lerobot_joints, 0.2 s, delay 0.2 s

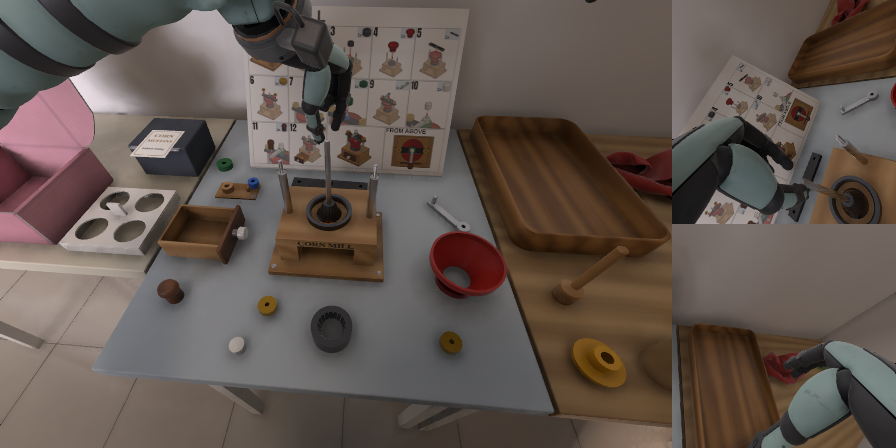R joints 150 62 -104 73 -139 133 -143, 600 -277 344, 0 0 -100, 54 -84 0, 81, tips 13 -10 103, 18 89 104, 3 90 105. L joints 111 50 -55 101 112 -100 74, 545 15 218, -1 0 -100, -83 56 1, 10, tips 13 -24 105, 13 -55 105, 6 -37 62. Torso joints 125. Base. Camera 236 1 403, 65 1 -76, 1 -100 0
{"right_j1.pos": 149.6, "right_j2.pos": 62.3, "right_j3.pos": -104.4, "right_j4.pos": 73.1, "right_j5.pos": -139.2, "right_j6.pos": 133.5, "right_j7.pos": -143.4, "right_grip.pos": 100, "right_thumb_x.pos": 12.6, "right_thumb_y.pos": -10.3, "right_thumb_z.pos": 103.3, "right_index_x.pos": 17.8, "right_index_y.pos": 89.0, "right_index_z.pos": 104.3, "right_middle_x.pos": 3.4, "right_middle_y.pos": 89.6, "right_middle_z.pos": 105.3, "left_j1.pos": 110.9, "left_j2.pos": 50.1, "left_j3.pos": -54.6, "left_j4.pos": 101.1, "left_j5.pos": 111.8, "left_j6.pos": -100.1, "left_j7.pos": 73.7, "left_grip.pos": 12, "left_thumb_x.pos": 12.7, "left_thumb_y.pos": -23.5, "left_thumb_z.pos": 104.6, "left_index_x.pos": 13.1, "left_index_y.pos": -55.4, "left_index_z.pos": 105.4, "left_middle_x.pos": 5.5, "left_middle_y.pos": -36.7, "left_middle_z.pos": 61.8, "t1.pos": 125.1, "forward.pos": 0.0, "left.pos": 0.0, "turn_left.pos": 0.0}

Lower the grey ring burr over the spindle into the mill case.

{"right_j1.pos": 149.5, "right_j2.pos": 62.3, "right_j3.pos": -104.4, "right_j4.pos": 73.0, "right_j5.pos": -139.2, "right_j6.pos": 133.4, "right_j7.pos": -143.4, "right_grip.pos": 100, "right_thumb_x.pos": 12.6, "right_thumb_y.pos": -10.3, "right_thumb_z.pos": 103.3, "right_index_x.pos": 17.8, "right_index_y.pos": 89.0, "right_index_z.pos": 104.3, "right_middle_x.pos": 3.4, "right_middle_y.pos": 89.6, "right_middle_z.pos": 105.3, "left_j1.pos": 109.2, "left_j2.pos": 54.2, "left_j3.pos": -51.2, "left_j4.pos": 109.7, "left_j5.pos": 117.3, "left_j6.pos": -96.8, "left_j7.pos": 74.8, "left_grip.pos": 13, "left_thumb_x.pos": 12.6, "left_thumb_y.pos": -23.3, "left_thumb_z.pos": 104.6, "left_index_x.pos": 13.1, "left_index_y.pos": -55.4, "left_index_z.pos": 105.4, "left_middle_x.pos": 5.5, "left_middle_y.pos": -36.8, "left_middle_z.pos": 62.1, "t1.pos": 125.1, "forward.pos": 0.0, "left.pos": 0.0, "turn_left.pos": 0.0}
